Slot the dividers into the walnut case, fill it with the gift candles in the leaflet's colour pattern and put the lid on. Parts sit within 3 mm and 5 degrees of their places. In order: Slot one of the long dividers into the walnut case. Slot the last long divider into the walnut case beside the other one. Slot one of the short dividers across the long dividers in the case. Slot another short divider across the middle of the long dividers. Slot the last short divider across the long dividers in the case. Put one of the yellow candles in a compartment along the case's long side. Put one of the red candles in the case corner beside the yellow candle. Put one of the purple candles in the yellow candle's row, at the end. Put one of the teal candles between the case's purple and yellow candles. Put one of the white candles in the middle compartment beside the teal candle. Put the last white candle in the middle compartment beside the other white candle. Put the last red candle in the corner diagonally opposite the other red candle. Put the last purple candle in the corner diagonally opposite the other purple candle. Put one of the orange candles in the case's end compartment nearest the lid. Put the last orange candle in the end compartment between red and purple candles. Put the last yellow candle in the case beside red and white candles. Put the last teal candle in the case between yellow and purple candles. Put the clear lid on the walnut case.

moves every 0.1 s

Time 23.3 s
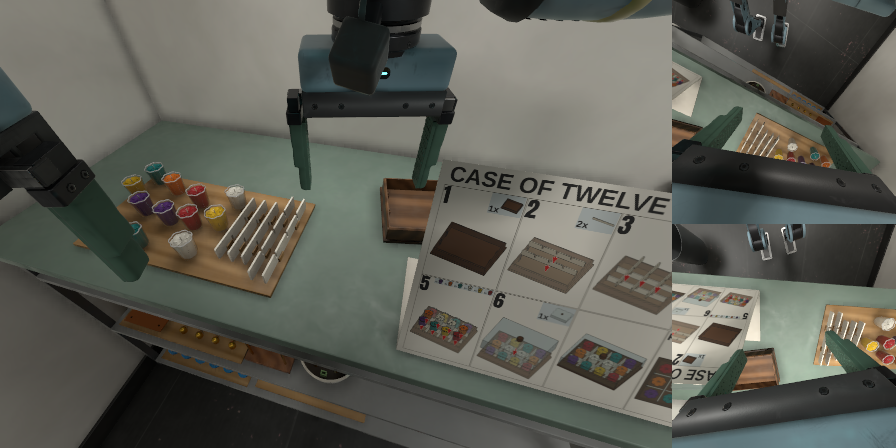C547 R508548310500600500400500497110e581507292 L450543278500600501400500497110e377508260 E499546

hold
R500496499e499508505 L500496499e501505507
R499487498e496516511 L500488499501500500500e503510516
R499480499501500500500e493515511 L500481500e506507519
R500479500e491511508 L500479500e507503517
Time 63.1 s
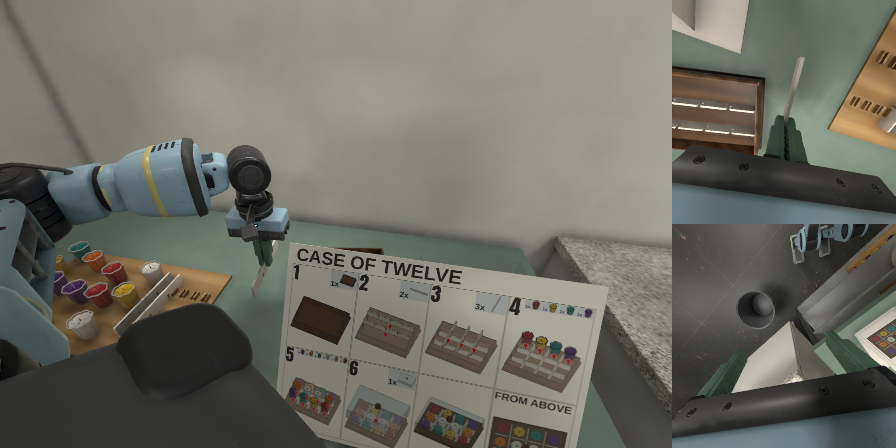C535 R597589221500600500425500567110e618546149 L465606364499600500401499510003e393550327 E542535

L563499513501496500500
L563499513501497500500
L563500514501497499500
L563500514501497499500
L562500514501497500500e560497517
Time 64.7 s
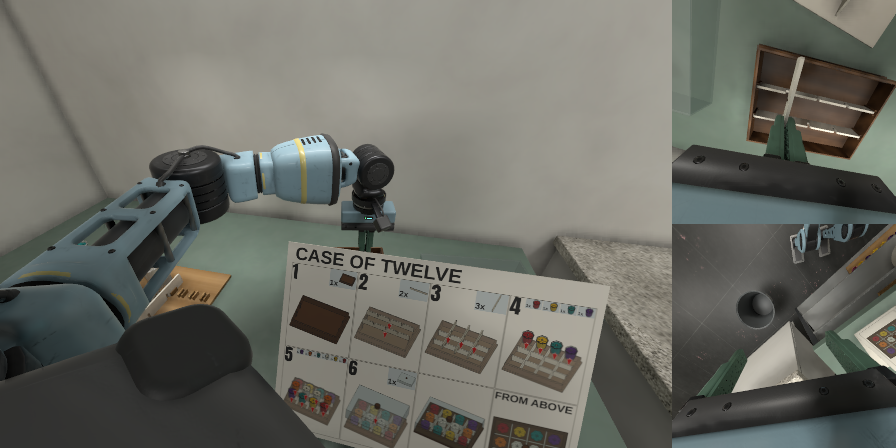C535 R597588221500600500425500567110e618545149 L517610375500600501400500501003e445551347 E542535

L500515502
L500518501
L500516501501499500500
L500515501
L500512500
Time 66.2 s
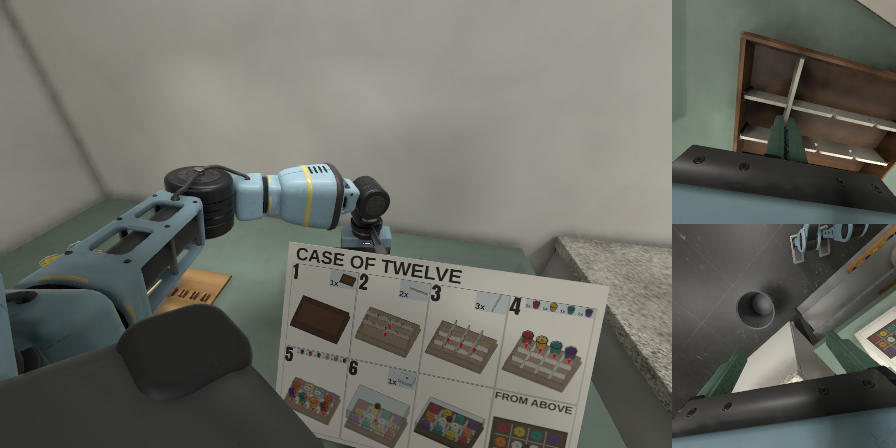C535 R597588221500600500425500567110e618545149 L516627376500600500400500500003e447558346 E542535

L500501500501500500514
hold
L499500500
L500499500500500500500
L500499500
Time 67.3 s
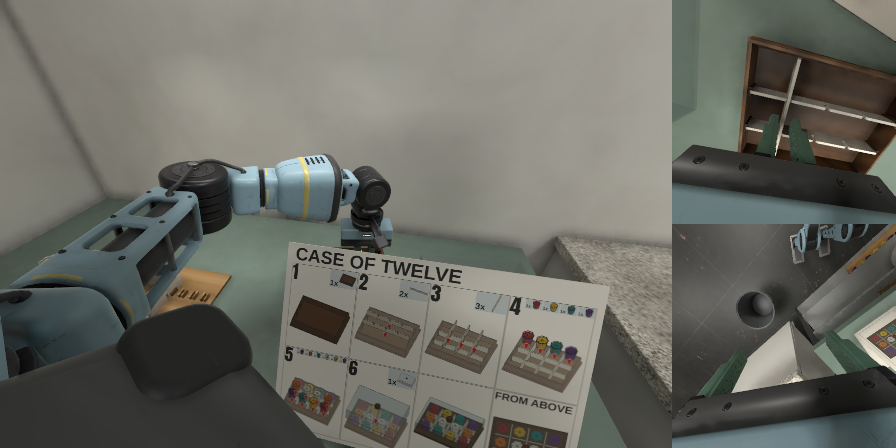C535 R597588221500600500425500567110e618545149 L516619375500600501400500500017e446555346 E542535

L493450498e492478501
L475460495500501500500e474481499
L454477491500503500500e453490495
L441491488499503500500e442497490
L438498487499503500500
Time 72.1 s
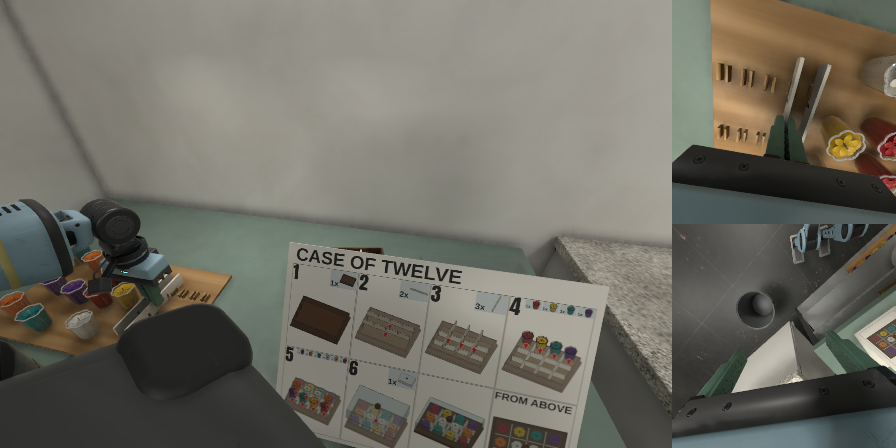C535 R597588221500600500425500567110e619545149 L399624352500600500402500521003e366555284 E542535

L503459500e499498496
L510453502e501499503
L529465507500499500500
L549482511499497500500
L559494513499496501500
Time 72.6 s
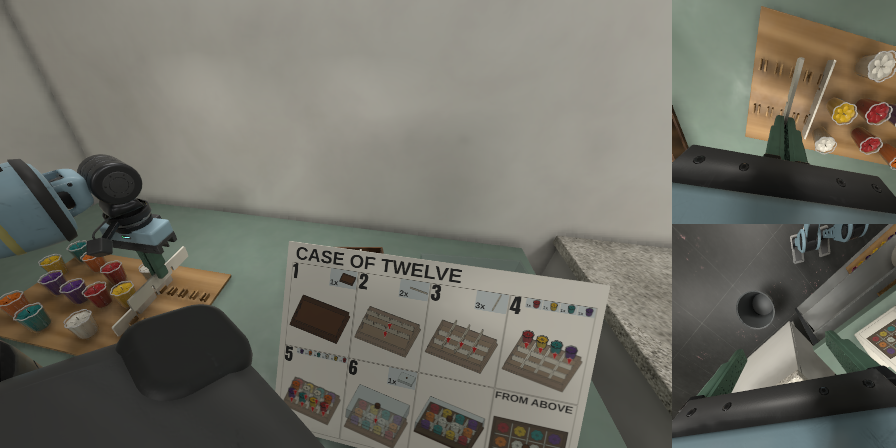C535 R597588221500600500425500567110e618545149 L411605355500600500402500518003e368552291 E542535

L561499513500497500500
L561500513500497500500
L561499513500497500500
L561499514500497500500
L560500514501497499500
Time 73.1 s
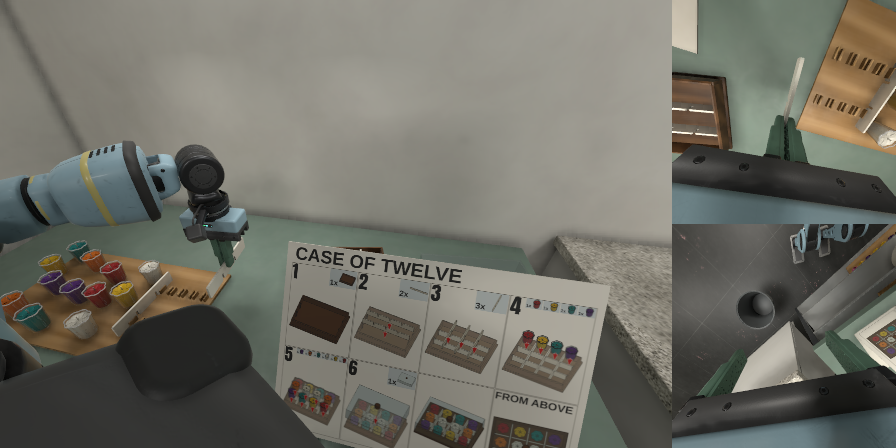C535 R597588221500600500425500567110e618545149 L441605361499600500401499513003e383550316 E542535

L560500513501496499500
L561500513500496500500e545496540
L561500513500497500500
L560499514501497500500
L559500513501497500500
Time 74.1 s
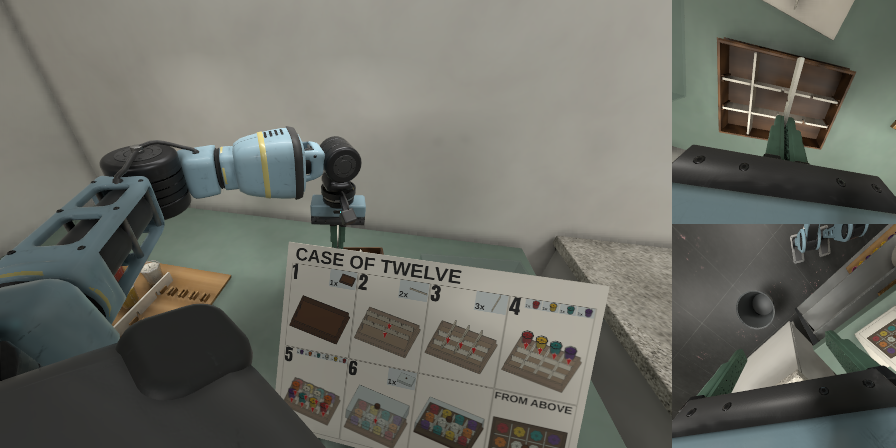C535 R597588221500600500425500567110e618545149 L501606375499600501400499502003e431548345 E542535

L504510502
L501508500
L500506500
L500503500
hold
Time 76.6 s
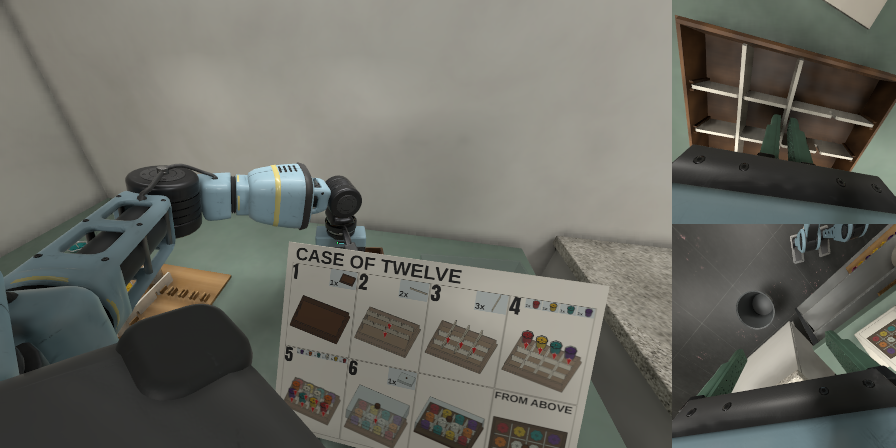C535 R597588221500600500425500567110e618545149 L502627375499600499400499500017e433557345 E542535

hold
L500499500
L500499500500500500500
hold
hold
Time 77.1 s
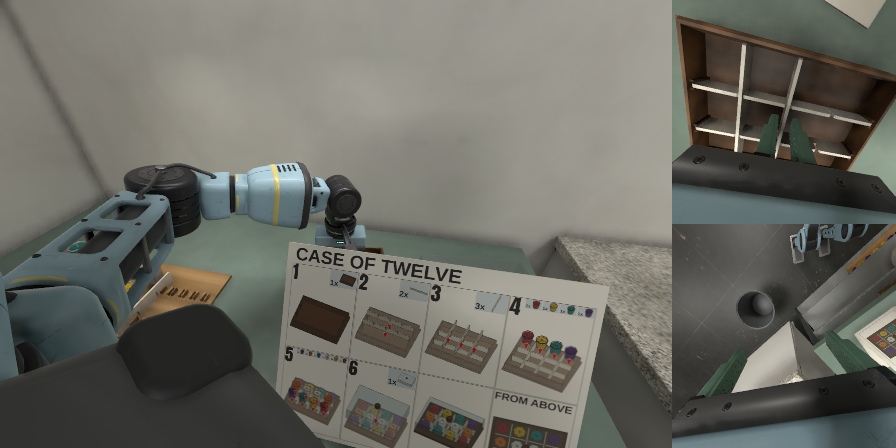C535 R597588221500600500425500567110e618545149 L502626375500600500400500500017e433557345 E542535

L500487500500500500497e500491501
L500472500
L499455499
L493448498
L472459494500501500500
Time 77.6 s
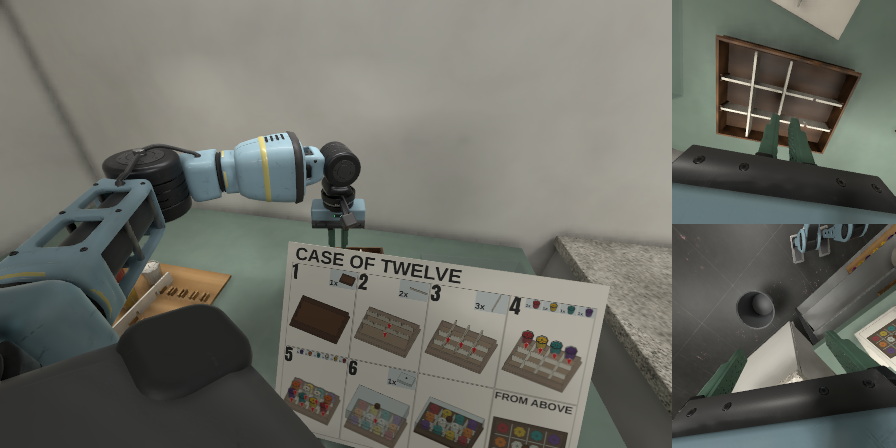C535 R597588221500600500425500567110e618545149 L500606375500600500400500500014e430550345 E542535

L450479490500503500500
L438493488499504500500
L435498487499504500500
L435501486499503501500
L435501486500503501500
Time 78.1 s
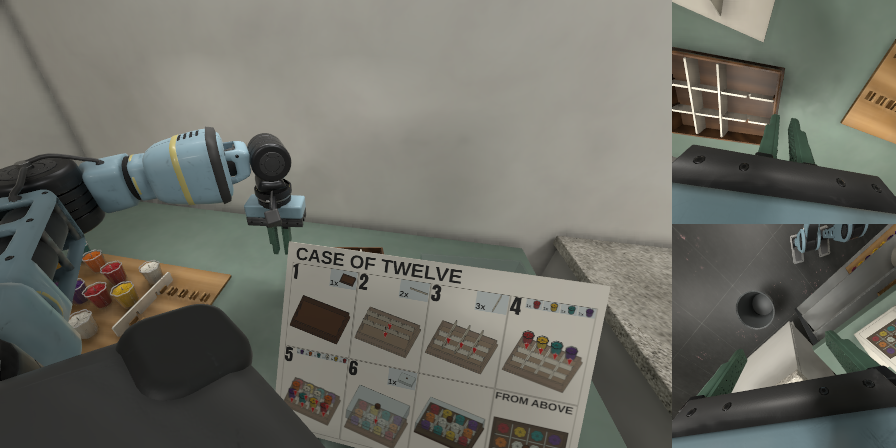C535 R597588221500600500425500567110e618545149 L470602369500600500400500506014e401549333 E542535

L435501486500504500500
L435501487499504500500
L436501487499503500500e458505456
L436501487500503500500e464508454
L436501487500503500500
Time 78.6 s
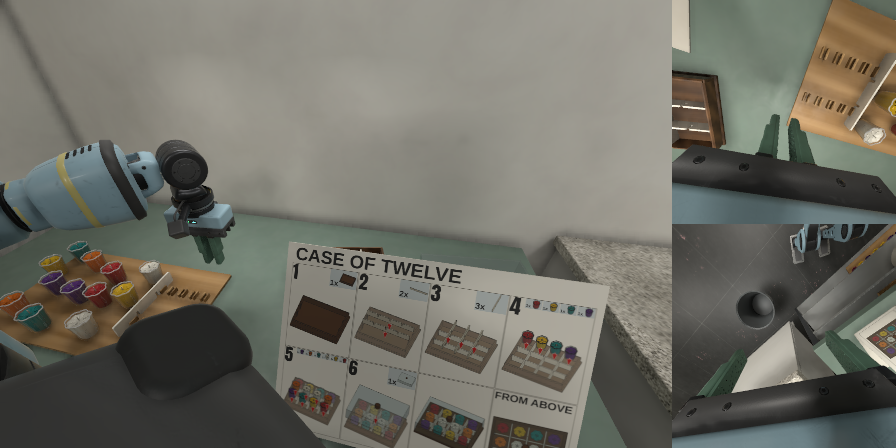C535 R597588221500600501425500567110e619546149 L431603361501600500401500513014e377552309 E542535

L436500487500503500500
L436501487500504501500
L437500488500504500500
L444500489500503500500e488504463
L454501491500502501500e492505471
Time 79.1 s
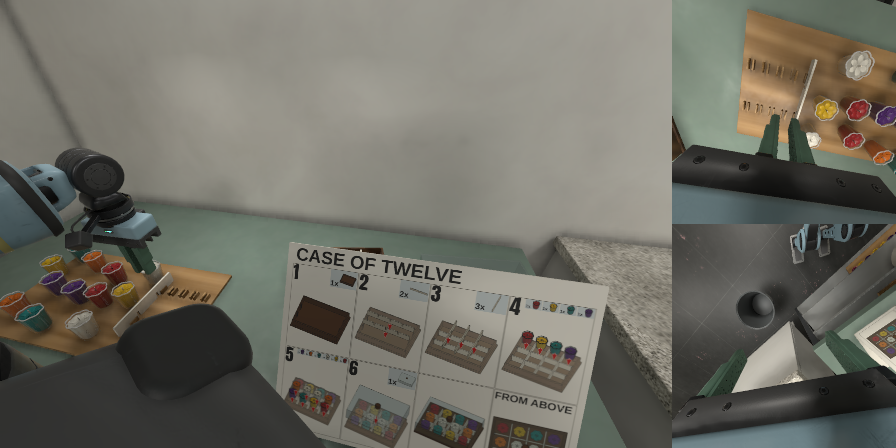C535 R597588221500600500425500567110e618545149 L398603354501600500402501519014e366554285 E542535

L470505494
L484508497500501500500
L494509499
L498508500
L500506500
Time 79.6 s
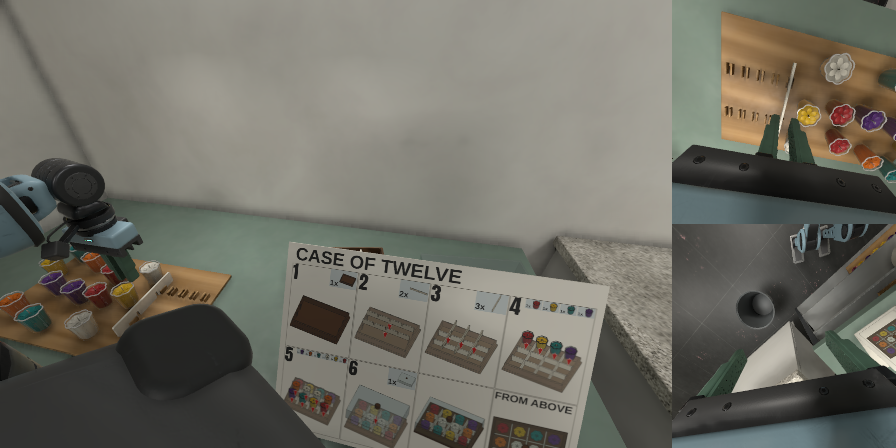C535 R597588221500600500425500567110e618545149 L392606352500600500402500521014e365554280 E542535

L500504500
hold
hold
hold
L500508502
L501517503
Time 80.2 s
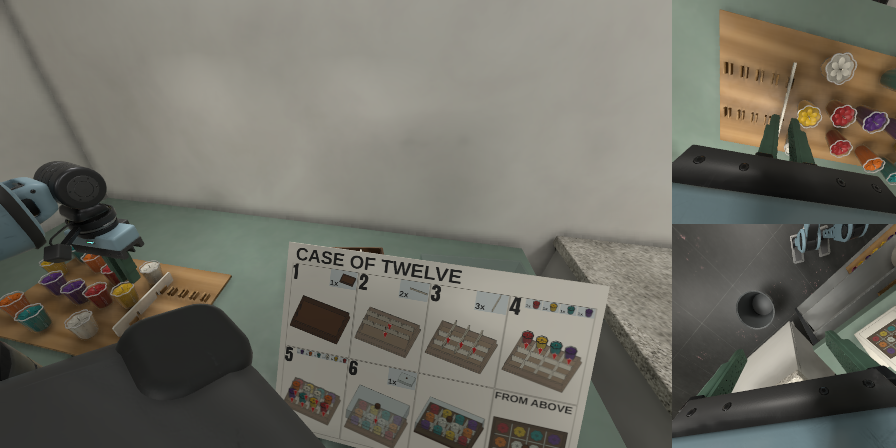C535 R597588221500600500425500567110e618545149 L392609352500600500402500521014e365554280 E542535

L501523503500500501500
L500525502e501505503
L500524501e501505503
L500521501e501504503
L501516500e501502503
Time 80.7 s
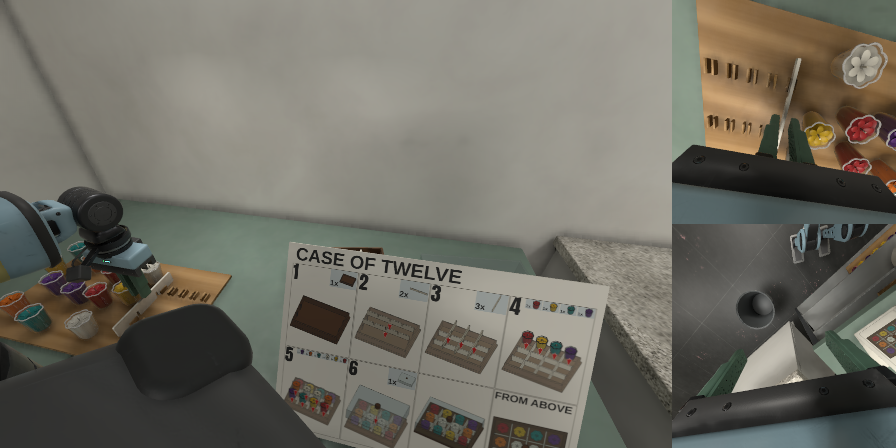C535 R597588221500600500425500567110e618545149 L392621354499600500402499521014e366556282 E542535

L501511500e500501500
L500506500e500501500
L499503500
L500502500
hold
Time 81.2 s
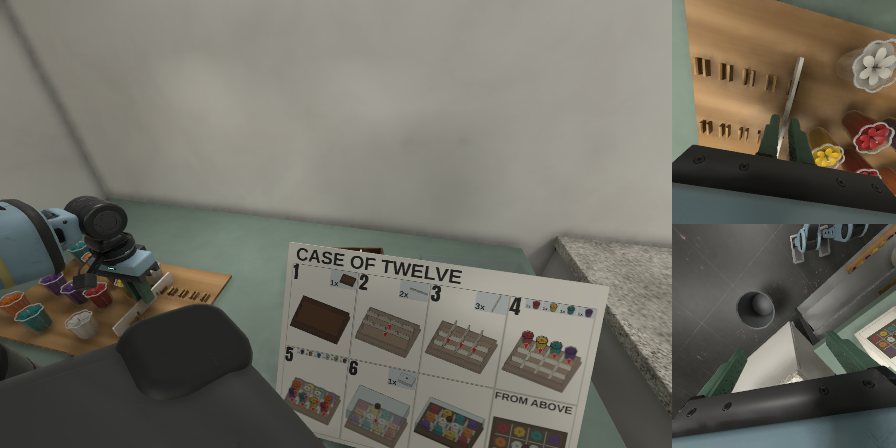C535 R597588221500600500425500567110e618545149 L392625353499600500402499521014e366557282 E542535

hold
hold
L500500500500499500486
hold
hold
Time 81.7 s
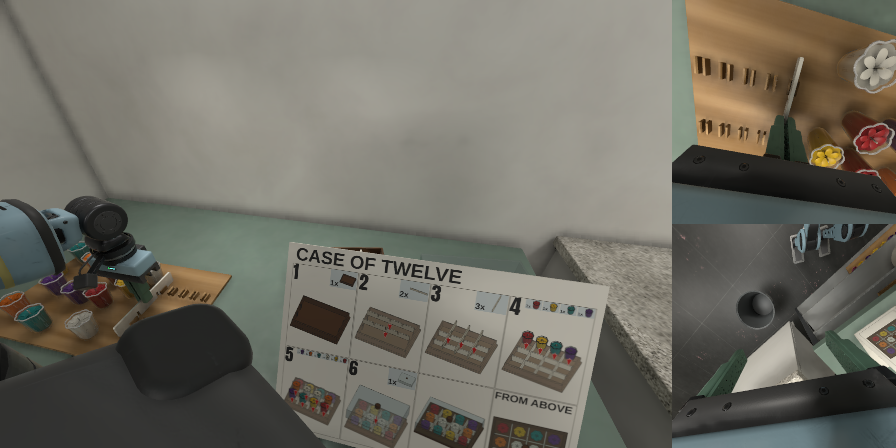C535 R597588221500600500425500567110e618545149 L392625354499600500402499520003e366557282 E542535

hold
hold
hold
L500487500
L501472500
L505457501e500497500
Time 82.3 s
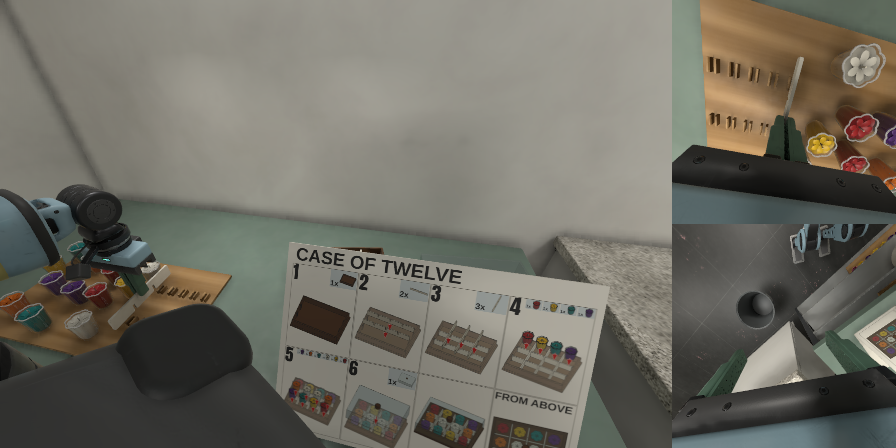C535 R597588221500600500425500567110e618545149 L392617354499600500402499520003e366555282 E542535

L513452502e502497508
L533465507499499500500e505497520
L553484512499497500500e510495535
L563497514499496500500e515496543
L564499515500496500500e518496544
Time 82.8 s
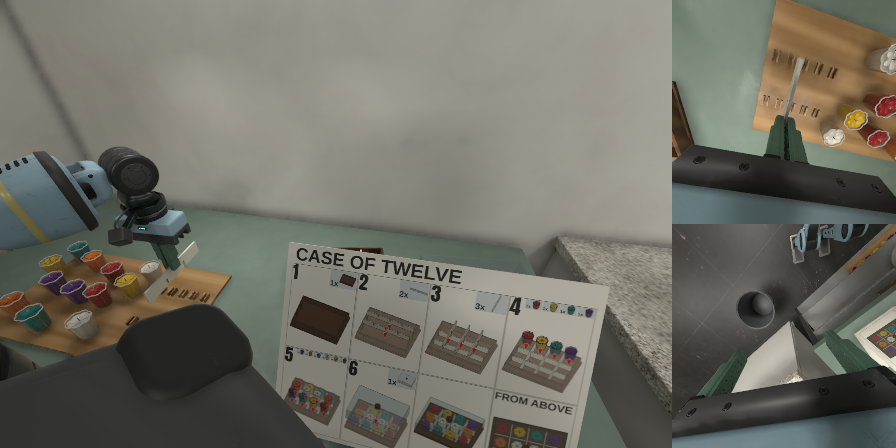C535 R597588221500600500425500567110e618545149 L416604359499600499401500515003e370553294 E542535

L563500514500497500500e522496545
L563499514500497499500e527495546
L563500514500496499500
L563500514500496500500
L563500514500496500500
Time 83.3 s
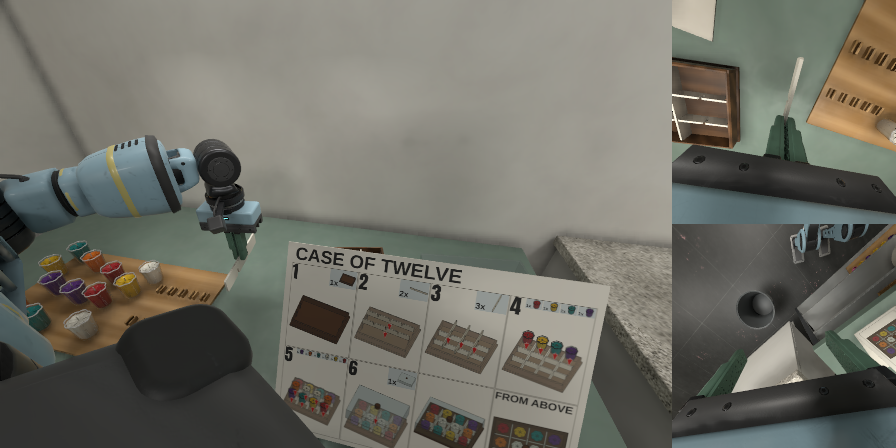C535 R597588221500600500425500567110e618545149 L451604367500600499400500508003e386550320 E542535

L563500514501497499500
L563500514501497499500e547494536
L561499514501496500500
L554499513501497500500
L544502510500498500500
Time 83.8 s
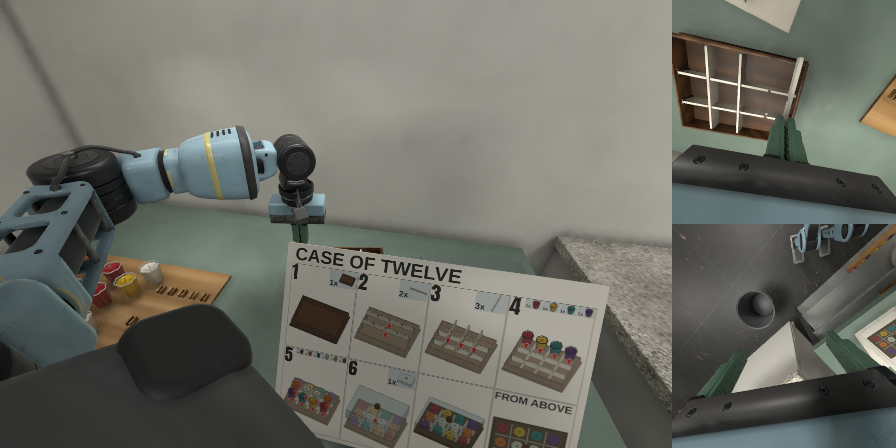C535 R597588221500600500425500567110e618545149 L482605374500600500400500502003e411548339 E542535

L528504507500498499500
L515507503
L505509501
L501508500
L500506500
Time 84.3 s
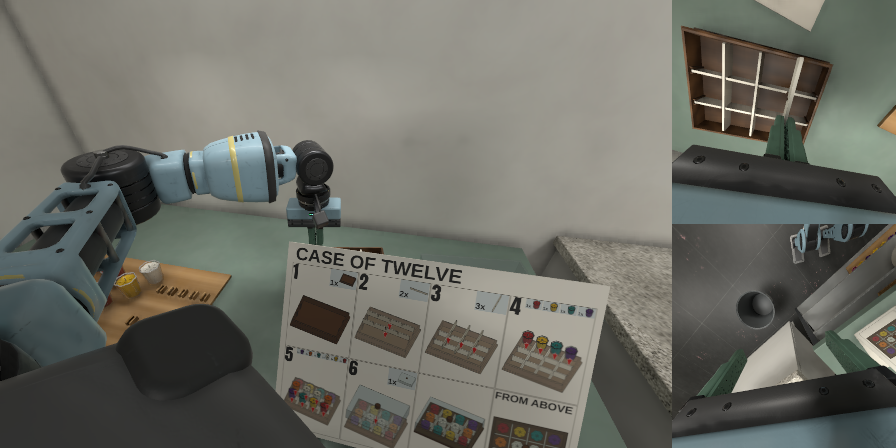C535 R597588221500600500425500567110e618545149 L489608375501600500400501501003e419549342 E542535

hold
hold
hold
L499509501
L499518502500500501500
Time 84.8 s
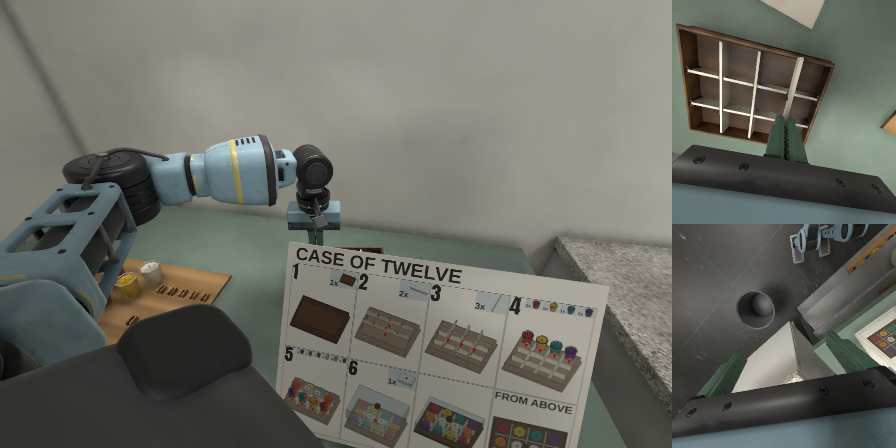C535 R597588221500600500425500567110e618545149 L488610376501600500400501501003e419550342 E542535

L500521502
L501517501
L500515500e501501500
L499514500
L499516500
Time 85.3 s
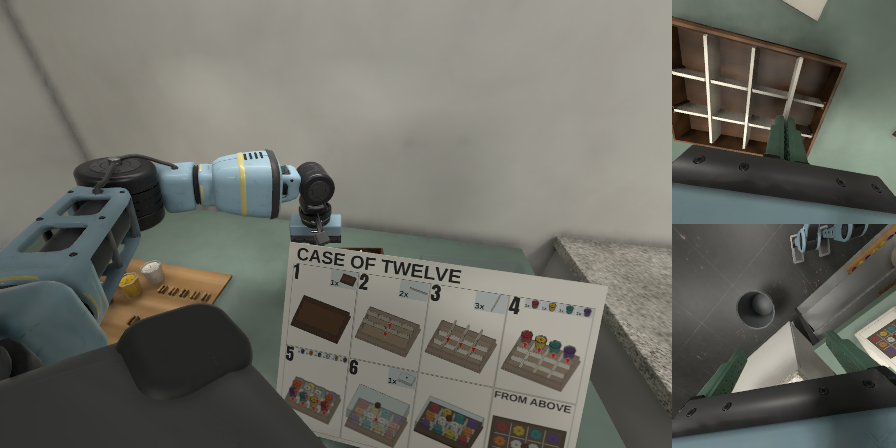C535 R597588221500600501425500567110e619546150 L489619376500600502400500501003e420552343 E542535

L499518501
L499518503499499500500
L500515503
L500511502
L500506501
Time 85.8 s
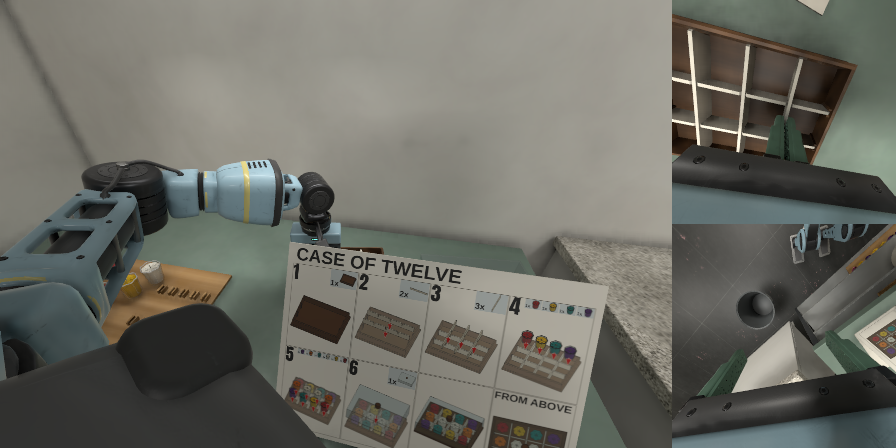C535 R597588221500600500425500567110e619546149 L489625376500600499400500501003e421554343 E542535

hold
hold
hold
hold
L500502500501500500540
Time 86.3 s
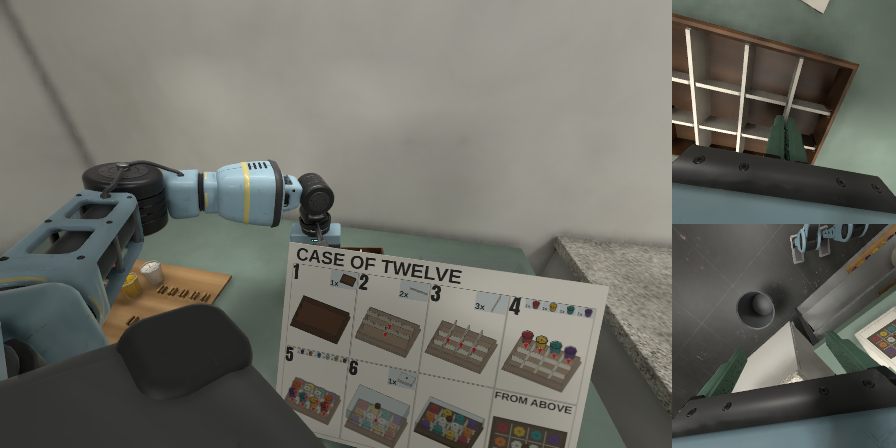C535 R597588221500600500425500567110e618546149 L488625376500600499400500501003e421554343 E542535

L500500501500500500540
L500499501500500500540
L500498500501500500531
hold
L500499500500500500500
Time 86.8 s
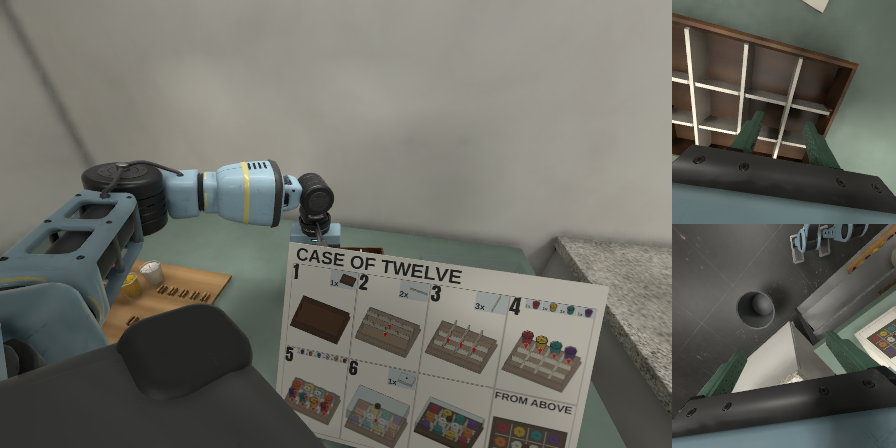C535 R597588221500600500425500567110e618545149 L488625376500600500400500501055e421554342 E542535

hold
hold
hold
L500488500
L499474500
L494461499500501500500
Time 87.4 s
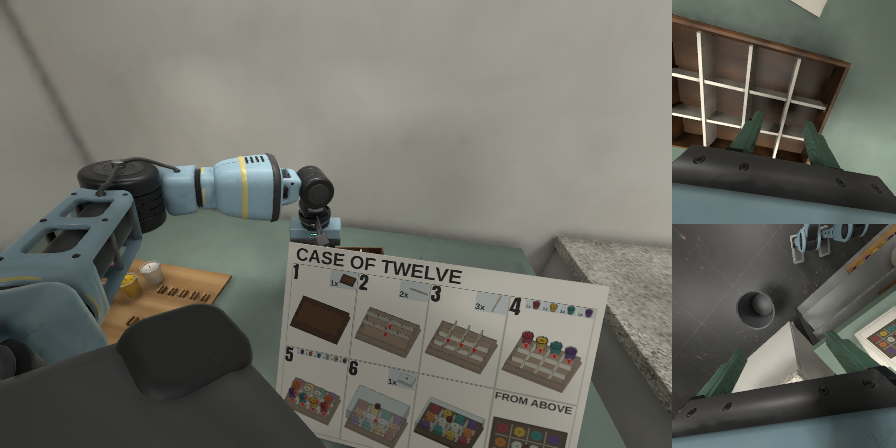C535 R597588221500600500425500567110e618545149 L488620376500600499400500501055e420553342 E542535

L485456497500503500500
L465468493500507500500
L447487490500511500500
L438499488500513500500
L438501488500513500500
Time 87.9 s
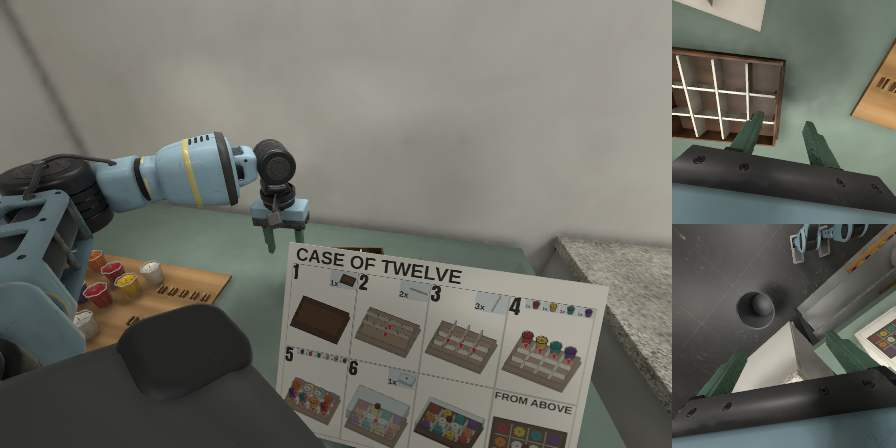C535 R597588221500600500425500567110e619546149 L468607372500600500401500516055e401550333 E542535

L439501488499513500500
L439500488499513500500
L439500488500513500500e461505460
L439500488500513500500e466507459
L439501488500513500500e470506457
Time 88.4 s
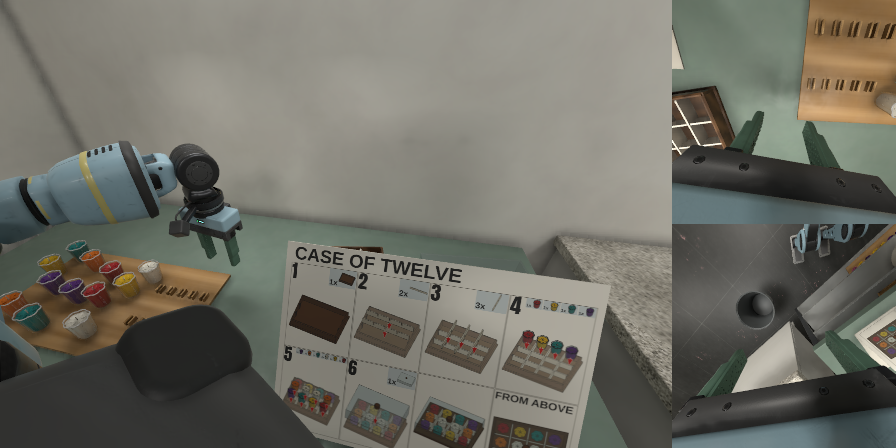C535 R597588221500600500425500567110e618545149 L433606365500600500408500539055e379551311 E542535

L439500489500513500500e474504457
L438502489500513501500e479505459
L439500489500513501500e482503460
L439500489500513500500e486501464
L440501489500513500500e489500467
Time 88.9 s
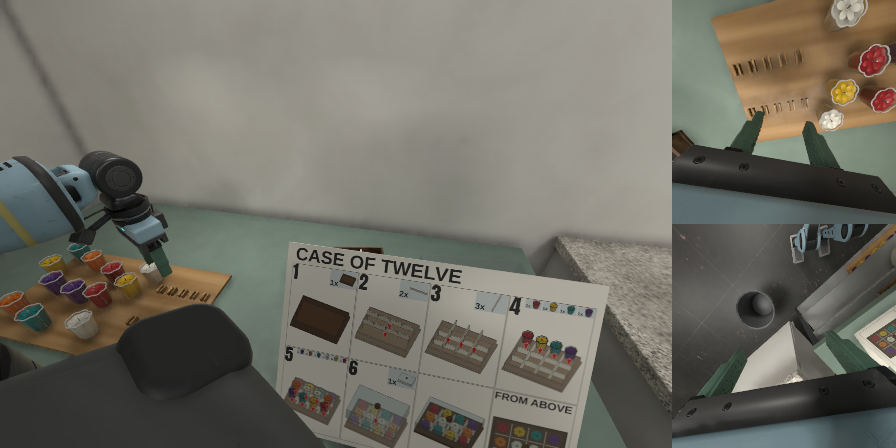C535 R597588221500600501425500567110e618545149 L400607359500600500420501560055e368554289 E542535

L445504490501512501500e492502471
L454507491501510501500e495501479
L473512495500506500500e497501487
L491516498e499502496
L499514501e500503499
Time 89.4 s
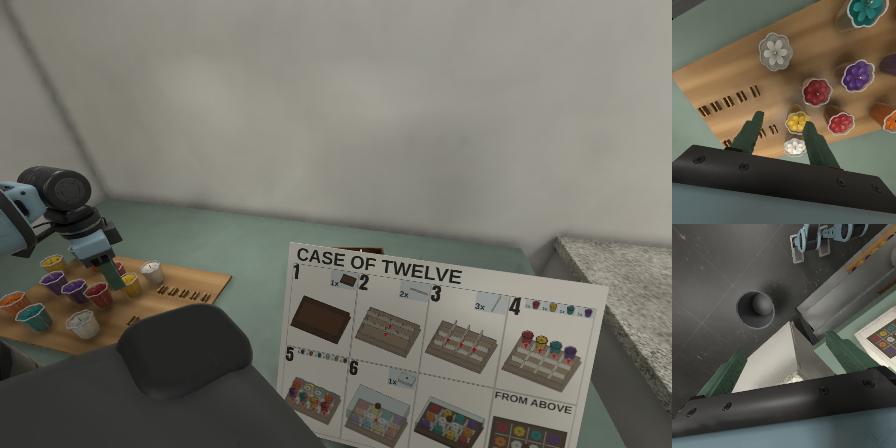C535 R597588221500600500425500567110e619546149 L381612355501600500430500571055e365555280 E542535

L501510501
L501505500
L500503499
hold
hold
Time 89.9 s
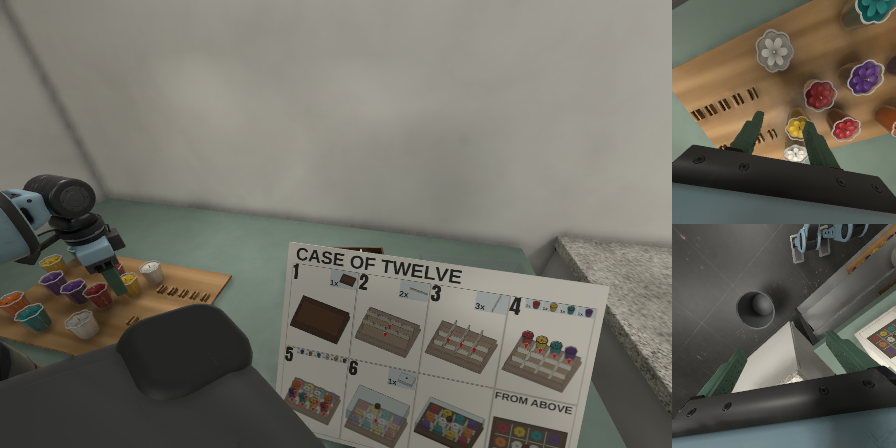C535 R597588221500600500425500567110e618545149 L381615355500600500430500571055e365555280 E542535

hold
hold
L497501509
L495503517
L494507518
L495511514
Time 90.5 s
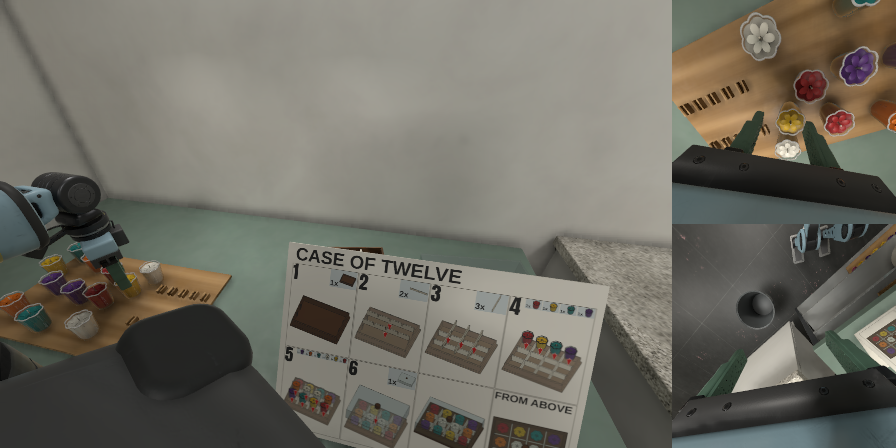C535 R597588221500600500425500567110e618545149 L379616360500600500430500571055e366555285 E542535

L497512507
L499510502
L500506500
L501503500
L500502500
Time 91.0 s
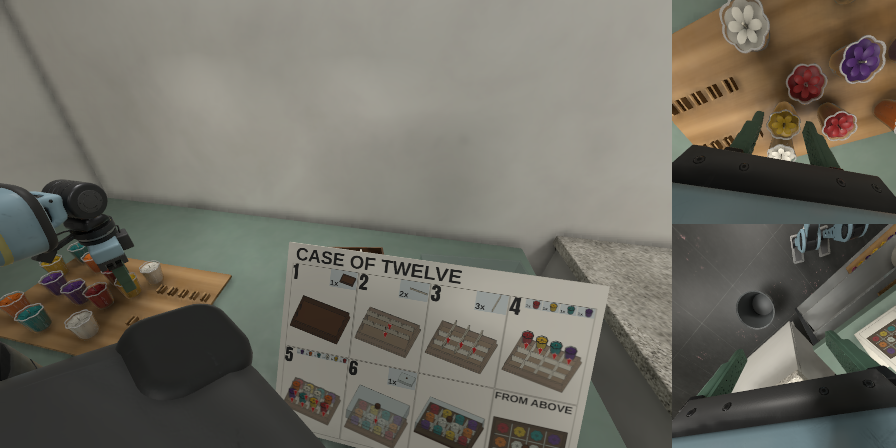C535 R597588221500600500425500567110e618545149 L378620362500600500430500571055e367555287 E542535

hold
hold
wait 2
L500500500500500500480
hold
hold
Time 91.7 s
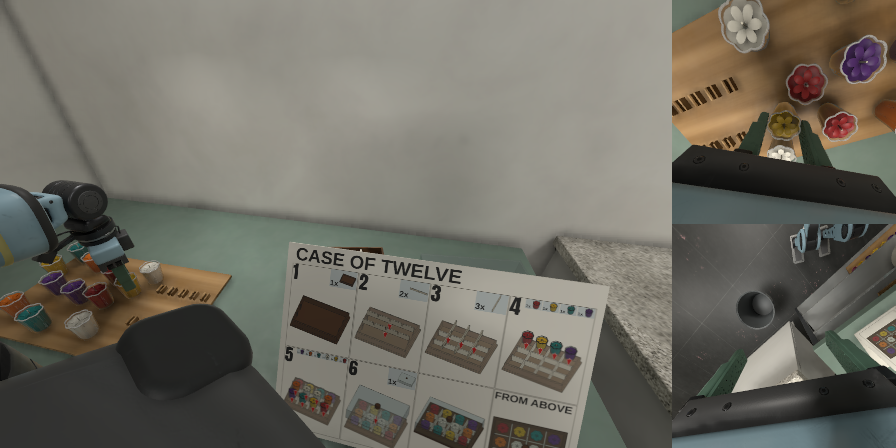C535 R597588221500600500425500567110e618545149 L378621362500600500430500571041e367555287 E542535

hold
hold
L500500500500500500492
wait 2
L500488500e500502499
L501474500e499500496
L505459501e499495498
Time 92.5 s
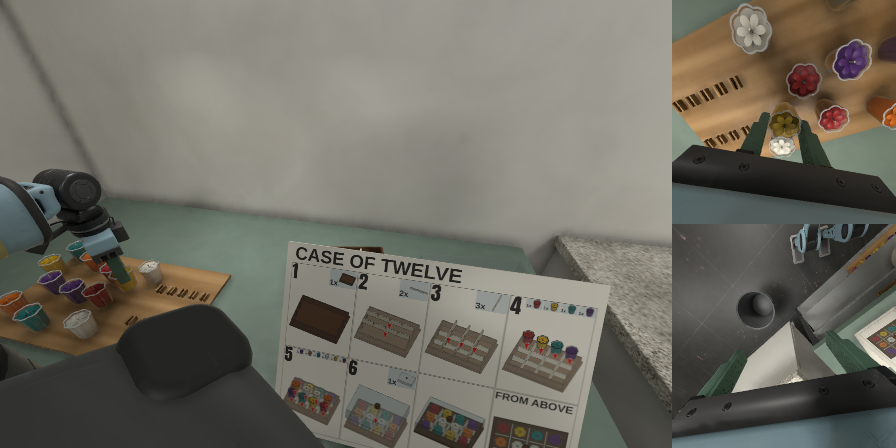C535 R597588221500600500425500567110e619546149 L379613362500600500430500571040e367555286 E542535

L512453503e501493505
L531468507
L550487511
L560497514
L561500514500500500500
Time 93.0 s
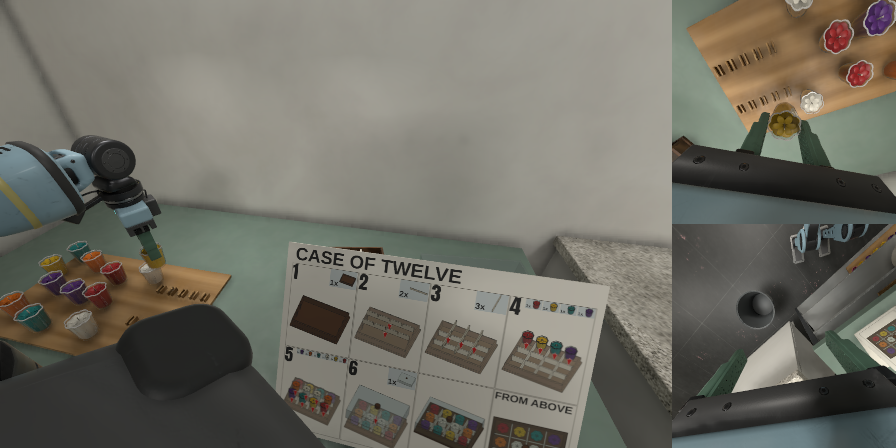C535 R597588221500600500425500567110e618545149 L401602367500600500430500571040e370552295 E542535

L561500514e517500535
L560500513
L560499513
L561499514
L561500514
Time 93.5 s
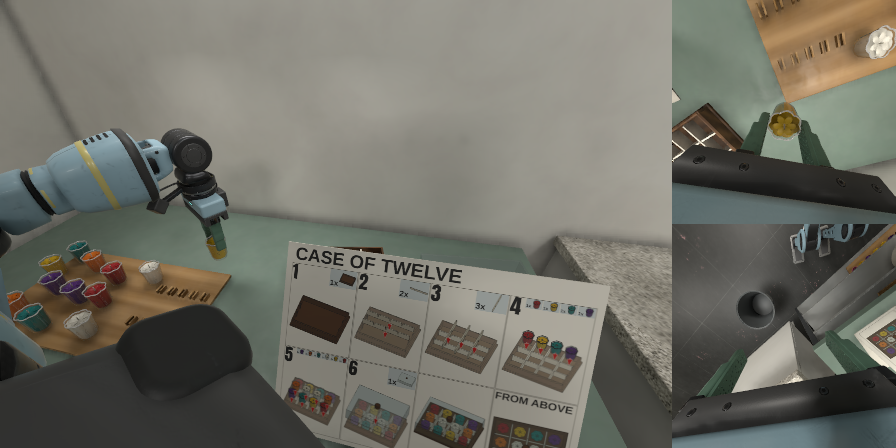C535 R597588221500600500425500567110e618545149 L434602375500600500430500571040e382550315 E542535

L560500514500500500500
L560499514
L560499514
L560500514e546494532
L560500514
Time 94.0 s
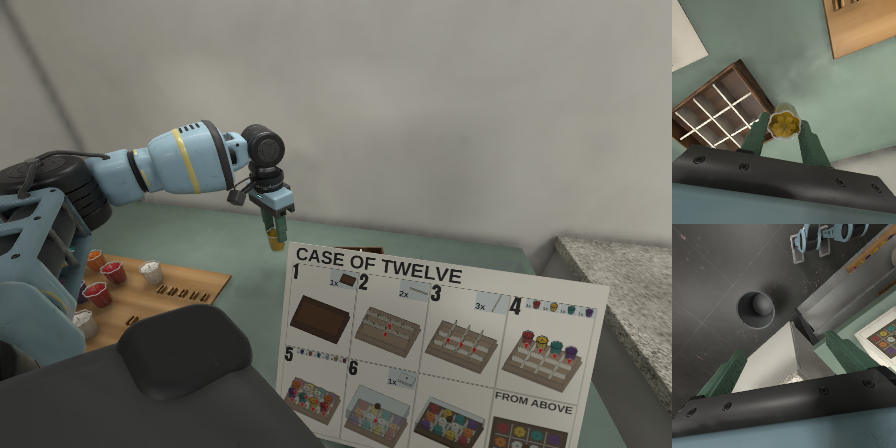C535 R597588221500600500425500567110e619546149 L467602383500600500430500571040e404549334 E542535

L560498514
L558500513
L550500512
L539501509
L524504506501500500500
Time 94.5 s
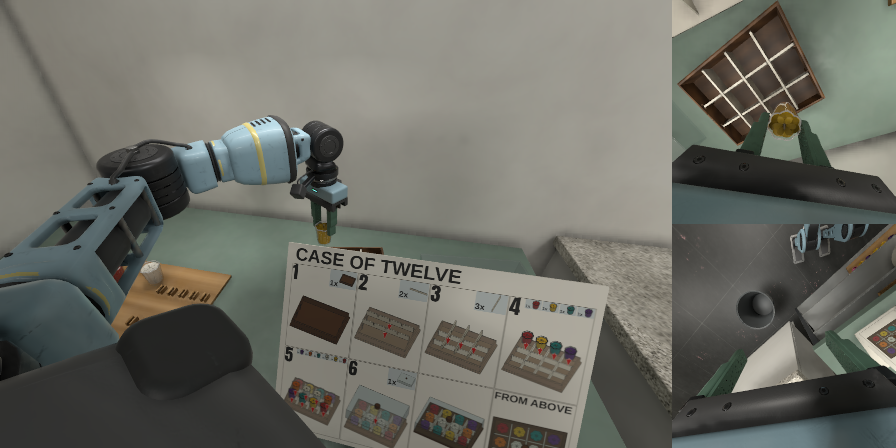C535 R597588221500600500425500567110e618545149 L494602389500600500430500571040e429548345 E542535

L512507503
L504509501
L501508500e500499500
L500505500
L500502500
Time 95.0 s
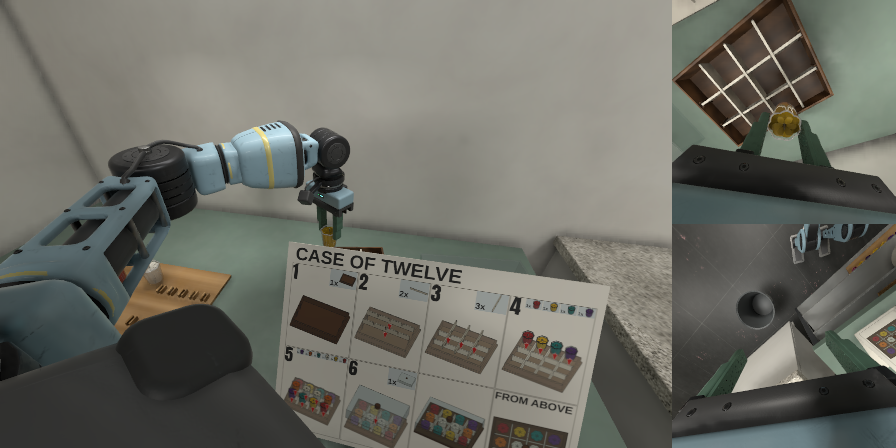C535 R597588221500600500425500567110e618545149 L496606389500600501430499571040e432549345 E542535

hold
hold
hold
L499509500
L499518501499500500500
L499524501
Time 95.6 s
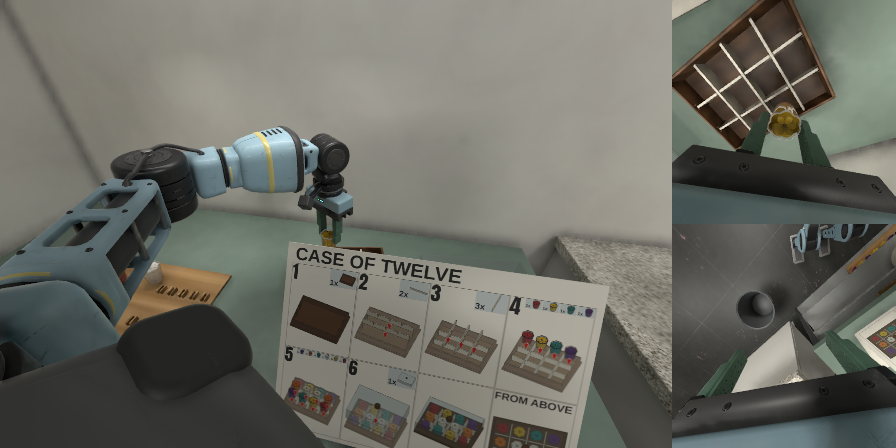C535 R597588221500600500425500567110e618545149 L495610390500600500430500571040e433550345 E542535

L501524501
L500521500
L500517500
L500512500
L501509499
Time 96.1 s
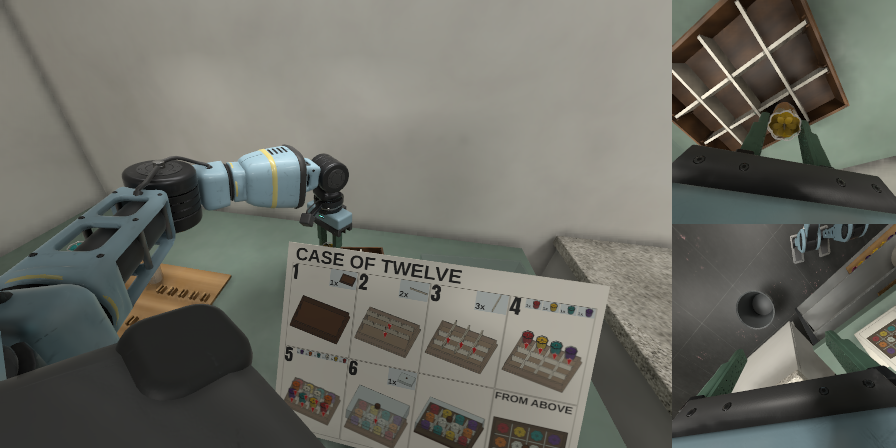C535 R597588221500600500425500567110e618545149 L495621390500600500430500571040e434555345 E542535

L501505499
L500502500
L500503500
hold
hold
L500502500500500500515
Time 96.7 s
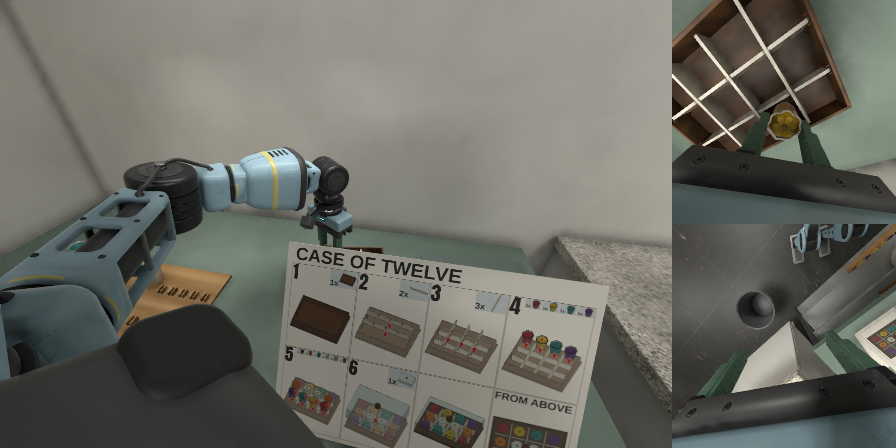C535 R597588221500600500425500567110e618545149 L496622390500600500430500571040e434555346 E542535

L499501500
hold
hold
hold
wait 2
L500486500
